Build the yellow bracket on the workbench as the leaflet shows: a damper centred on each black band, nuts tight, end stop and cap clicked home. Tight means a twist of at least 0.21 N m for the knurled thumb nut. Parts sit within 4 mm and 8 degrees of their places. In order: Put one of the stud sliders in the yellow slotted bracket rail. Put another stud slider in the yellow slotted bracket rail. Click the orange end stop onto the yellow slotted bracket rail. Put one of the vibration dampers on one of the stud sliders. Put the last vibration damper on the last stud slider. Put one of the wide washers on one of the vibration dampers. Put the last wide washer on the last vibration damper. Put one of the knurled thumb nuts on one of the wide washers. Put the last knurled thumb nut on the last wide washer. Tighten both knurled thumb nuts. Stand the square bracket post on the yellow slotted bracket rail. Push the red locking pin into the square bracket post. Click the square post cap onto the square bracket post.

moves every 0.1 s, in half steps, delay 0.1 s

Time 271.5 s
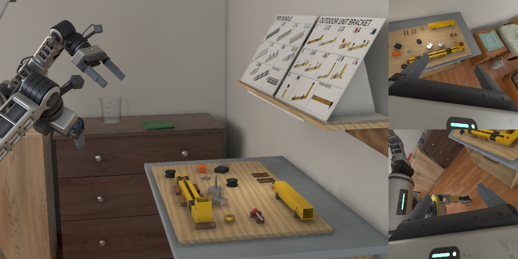C512 R419571577496557582586543474110e376586500 L439554677571567479467506406110e361554738

hold
B500500502
B500500508
B500500517
B500500526
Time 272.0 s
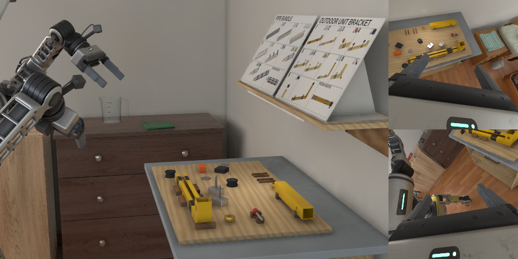C512 R419571578495557582587543476110e377586501 L438554679572567480468506405110e359554738

L499500502 B500500534
B500500542
R499500502 B500500549
R501500503 B500500556
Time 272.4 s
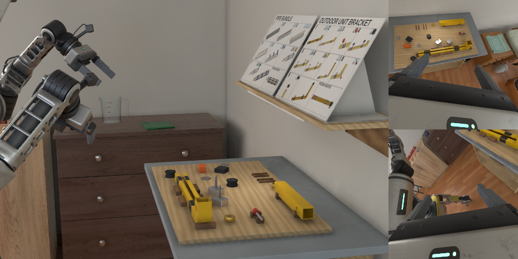C512 R423571588486557581589543485110e388586505 L430554690574567488479506402110e347554740

L499500502 B500500562
B500500567
B500500571
B500500575
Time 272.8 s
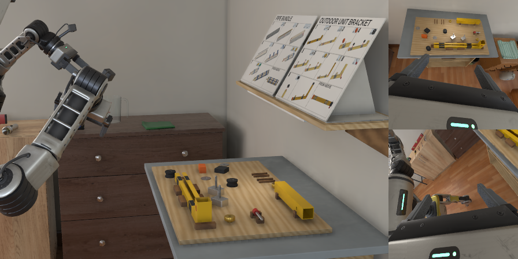C512 R426571606470557577590543503110e407586518 L413554708575567502498506400110e323554740

B500500579
B500500581
B500500582
B500500582
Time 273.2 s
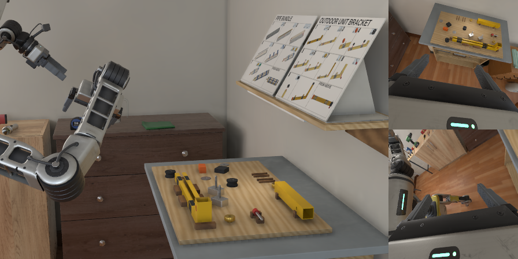C512 R425571628453557567587543524110e428586538 L388554724572567520522506403110e293554734

B500500581
B500500580
B500500577
B500500574
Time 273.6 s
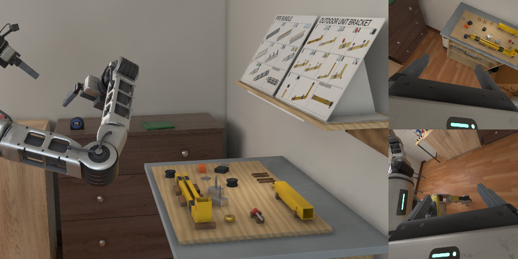C512 R419571650438557554578543545110e443586563 L360554734565567537545506411110e265554721

B500500570
B500500565
B500500559
B500500553
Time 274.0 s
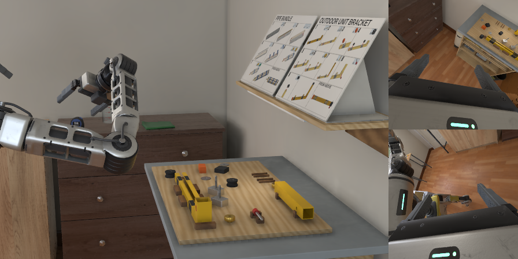C512 R409571667428557540567543560110e452586588 L334554737556567550563506422110e244554704

B500500546
B500500538
R501500498 B500500530
L503500499 B500500522
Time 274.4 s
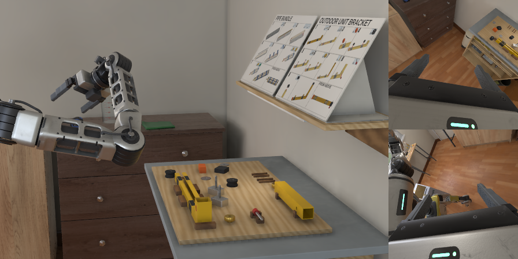C512 R402571677423557530559543568110e454586605 L318554736549567557572506431110e232554690

B500500514
L502500501
L502500501 B505500501
B514500500
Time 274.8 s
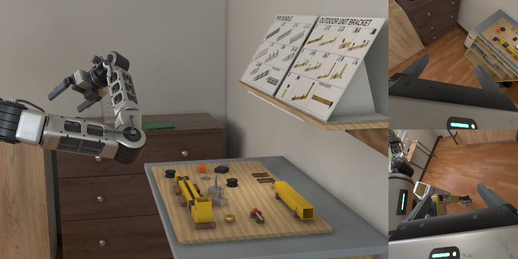C512 R400571679422557527556543570110e454586610 L314554736547567558575506434110e229554685

B525500500
R503502503 B535500500
B544500500
B551500500
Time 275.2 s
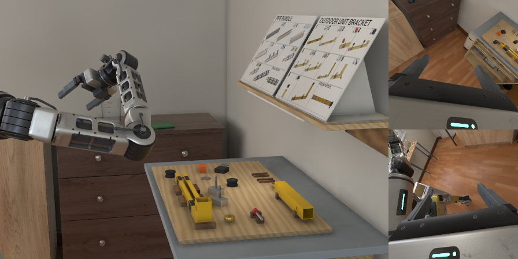C512 R407571688422557527557543570110e460586618 L321554745547567558575506434110e235554693

B557500500
B562500500
B565500500
B567500500
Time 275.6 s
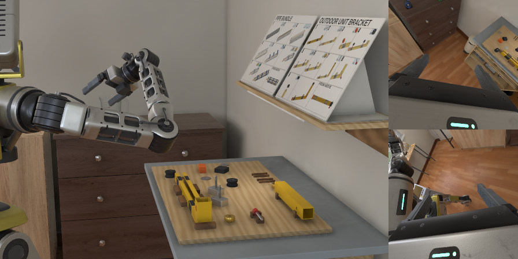C512 R422571709422557527556543570110e475586638 L336554766547567558575506434110e249554713

B568500500
B566500500
B563500500
B559500500
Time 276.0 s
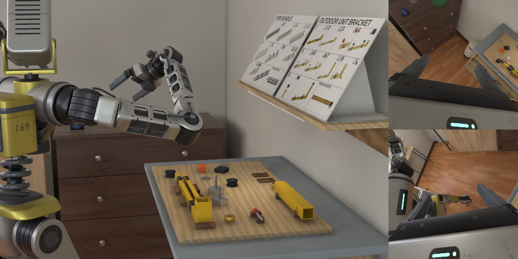C512 R440571733422557527556543570110e493586661 L354554789546567558575506434110e267554737

B554500500
B546500500
B538500500
B529500499
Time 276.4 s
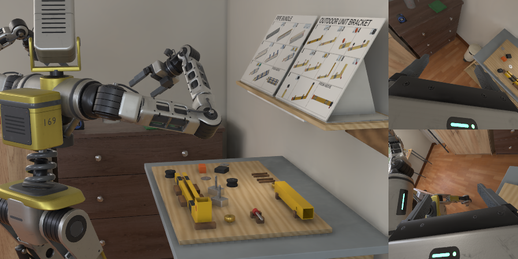C512 R453571751422557527556544570110e507586680 L368554807546567558575506434110e281554756

B519500499
B509500500
B502500497
B499500487
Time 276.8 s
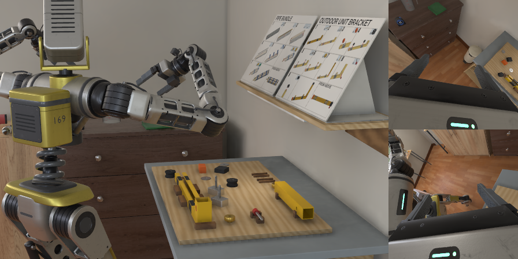C512 R458571756422557527556543570110e512586687 L372554813547567558575506434110e287554763

B500500475
R503500499 B501500463
B501500453
L503500499 B500500444
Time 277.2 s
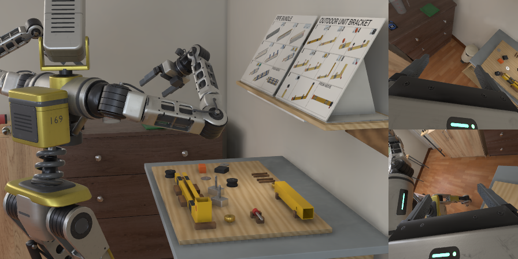C512 R463571750425557534562543565110e512586679 L383554814552567554568506427110e292554770

R501500498 B500500437
B500500430
L502500501 B500500425
B500500423
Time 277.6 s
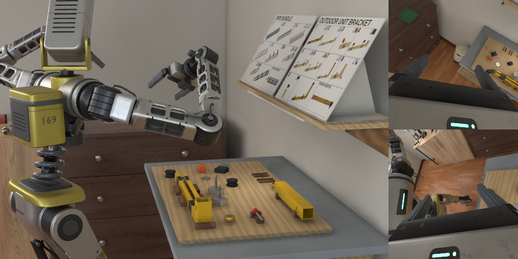C512 R473571734433557548574543551110e507586656 L407554813561567543553506415110e309554788

B500500423
B500500424
B500500427
B500500432
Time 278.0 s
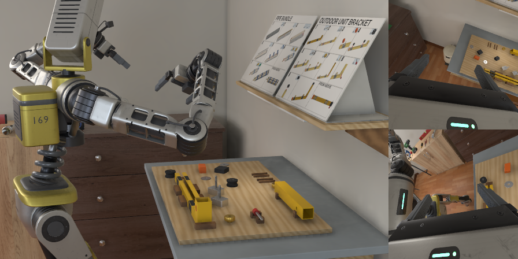C512 R481571714446557562584543533110e496586630 L436554806569567527532506405110e334554804

R500500500 B500500439
B500500447
B500500456
L497500501 B500500467
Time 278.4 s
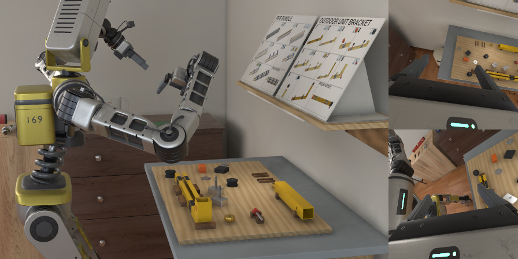C512 R484571697458557571588543517110e483586611 L455554796573567515514506401110e356554813

R499500502 B500500479
B500500490
L499500502
R499500502
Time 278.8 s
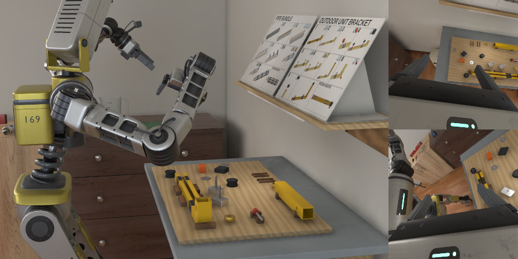C512 R484571692462557573589543512110e477586605 L461554792574567511509506401110e365554815

hold
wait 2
R500502500 L500502500
R500512500e500512500 L500512500e500512500
R500530500e500530500 L500528500e500530500
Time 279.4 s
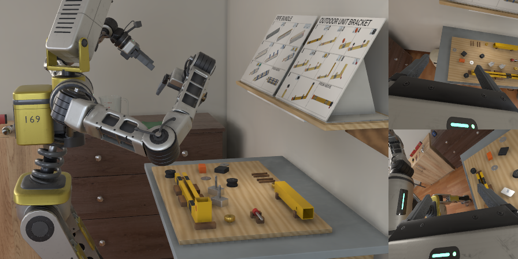C512 R484571693462557573589543513110e477586605 L461554793574567511509506401110e364554815

R500544500e500544500 L500544500e498542499
R500552500e496548498 L500552500e493544497
R500548500e497544497 L500550500e493540497
R500544500e498542499 L500544500e496540498
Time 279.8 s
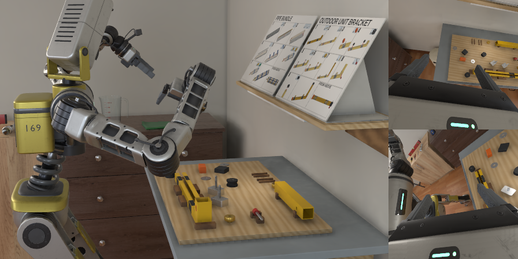C512 R484580693462557573589543513110e477595605 L461563793574567510509506401110e363561814

R500538500e500538500 L500538500e502540501
R500536500e500538500 L500536500e502538501
R500536500e502536501 L500536500e500538500
R500532500e503536503 L500532500e507542503
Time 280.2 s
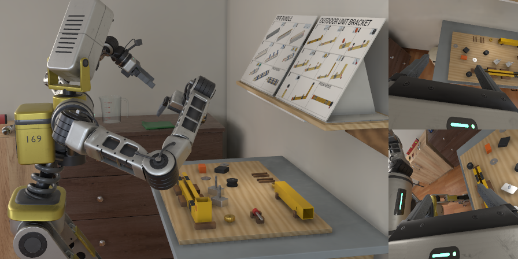C512 R484589693462557573589543513110e476603605 L461572793574567511509506401110e363570814

R500518500e503524503 L499518502e511532505
hold
hold
hold
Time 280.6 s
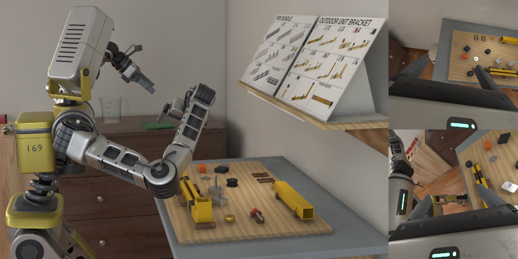C512 R484593693462557573589543512110e477608605 L460576793574567511509506401110e364576815

hold
L502500496
L509500480499504502500
L519502463500508504500e562508524
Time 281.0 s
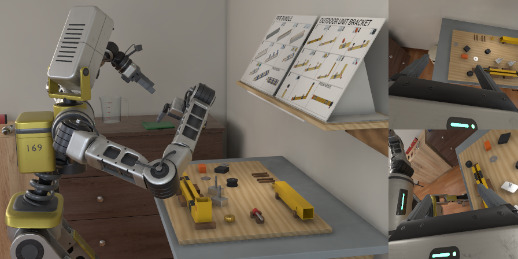C512 R484593693462557573589543513110e477608605 L461576792574567510509506401110e365576815

L522508455499508506497e558494517
L523516453499508506500e519460497
L523520449499510506500e492428479
L524526447499514508493e495428476
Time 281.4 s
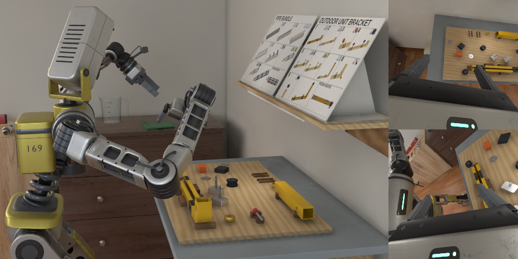C512 R484593693462557573589543513110e477608605 L466578782571570506502506400107e374573818

L523552449500516511500e513458491
L519582454500518511492e525486503
L515598461500520511500
L513602466500520511491
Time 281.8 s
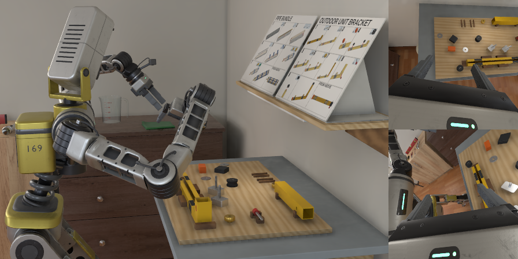C512 R484593693462557573589543513110e477608605 L470592772566575497490506401092e376562815

L511604470498518510500
L509604471498518510492
L509602471500518511500
L511602472501518512493
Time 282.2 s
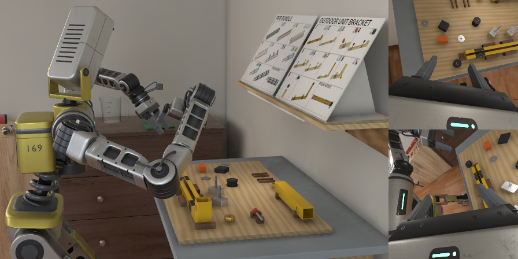C512 R484593693462557573589543512110e477608605 L472614765558580488475503403075e383563817

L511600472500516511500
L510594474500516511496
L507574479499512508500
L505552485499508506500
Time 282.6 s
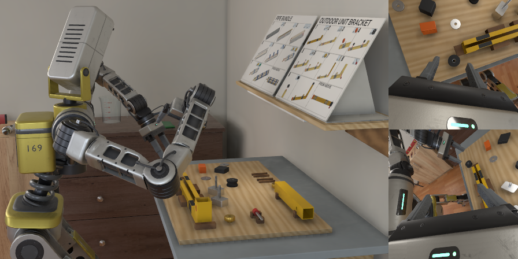C512 R484593693462557573589543512110e477608605 L474635759549585481463501407064e399559816

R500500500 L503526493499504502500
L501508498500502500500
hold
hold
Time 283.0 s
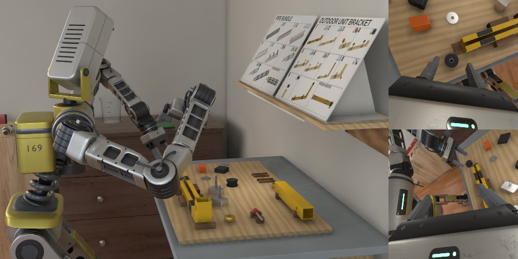C512 R484593693462557573589543513110e477608605 L475640758547586480461500408064e405559815

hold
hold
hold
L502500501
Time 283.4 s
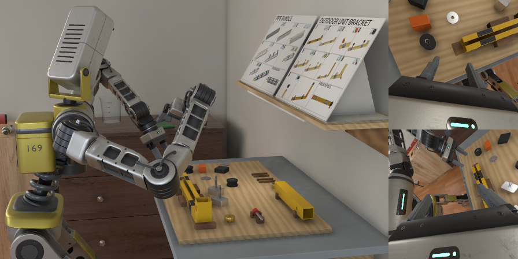C512 R484593693462557573589543513110e477608605 L475640758547586480461500408064e405559815

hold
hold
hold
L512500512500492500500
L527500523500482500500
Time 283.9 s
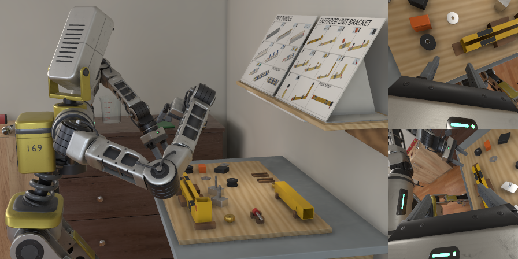C512 R484593693462557573589543513110e477608605 L475640758547586480461500408064e405559815

L540500533499472497500
L548498539499468497500
L551500543501466498500
L550504540501468498500
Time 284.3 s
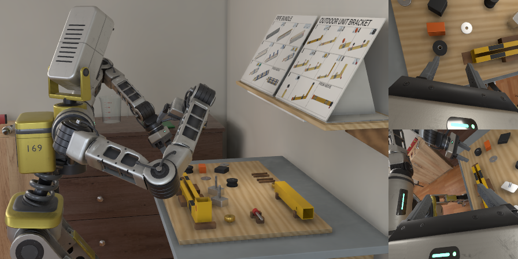C512 R484593693462557573589543513110e477608605 L483640765551585489479500402064e409559814

L542520528500476500500
L534538517500484500500
L523544508
L514540502
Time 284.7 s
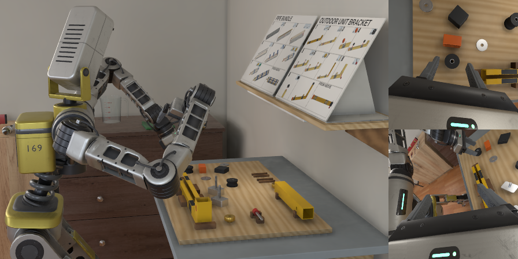C512 R484593693462557573589543512110e477608605 L492645771552585499497500400064e417560812

L507524499
hold
hold
L499500502500500500460
